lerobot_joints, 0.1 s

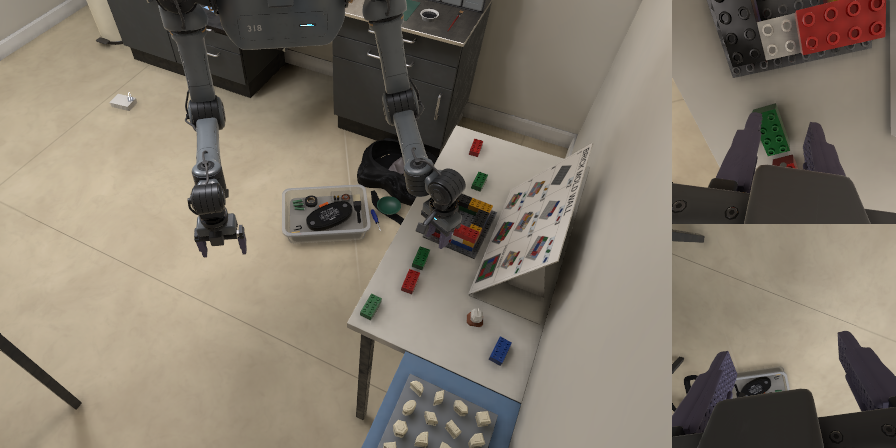R joints 7 0 -6 94 2 -101 4, 469 -206 77, 0 0 -100, 0 -100 0, 94. L joints 14 11 -2 84 43 -103 80, 488 369 85, -2 4 -100, 84 54 0, 40. Torso joints 618. Base. Camera 1285 37 1193, -62 5 -79, 9 100 -1
{"right_j1.pos": 6.6, "right_j2.pos": -0.3, "right_j3.pos": -6.0, "right_j4.pos": 94.3, "right_j5.pos": 1.8, "right_j6.pos": -101.0, "right_j7.pos": 4.2, "right_grip.pos": 100, "left_j1.pos": 14.4, "left_j2.pos": 11.0, "left_j3.pos": -2.4, "left_j4.pos": 84.0, "left_j5.pos": 43.2, "left_j6.pos": -103.0, "left_j7.pos": 79.6, "left_grip.pos": 43, "t1.pos": 618.1, "forward.pos": 0.0, "left.pos": 0.0, "turn_left.pos": 0.0}

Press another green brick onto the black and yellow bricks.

{"right_j1.pos": 6.6, "right_j2.pos": -0.4, "right_j3.pos": -5.9, "right_j4.pos": 94.4, "right_j5.pos": 1.8, "right_j6.pos": -101.0, "right_j7.pos": 4.2, "right_grip.pos": 100, "left_j1.pos": 15.8, "left_j2.pos": 8.9, "left_j3.pos": -3.8, "left_j4.pos": 81.6, "left_j5.pos": 49.7, "left_j6.pos": -101.8, "left_j7.pos": 89.3, "left_grip.pos": 43, "t1.pos": 618.1, "forward.pos": 0.1, "left.pos": -0.1, "turn_left.pos": 0.0}
